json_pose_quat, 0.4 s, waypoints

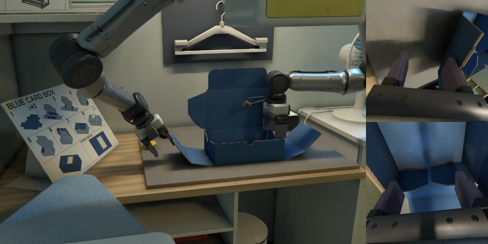R 226 -117 101, -1 0 -100, 99 -14 -1, 90. L 293 271 69, -8 -53 -85, -12 -84 53, 60. Base. Camera -768 541 479, 91 -29 -28, -31 -95 -2
{"right": {"position": [0.226, -0.117, 0.101], "rotation": [0.001, -0.755, -0.656, 0.003], "gripper": 0.090}, "left": {"position": [0.293, 0.271, 0.069], "rotation": [0.277, 0.958, -0.071, -0.021], "gripper": 0.060}, "base": [0.000, 0.000, 0.000]}

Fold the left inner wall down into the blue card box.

{"right": {"position": [0.222, -0.118, 0.090], "rotation": [0.000, -0.755, -0.656, 0.002]}, "left": {"position": [0.278, 0.194, 0.093], "rotation": [0.360, 0.930, -0.070, -0.030]}}
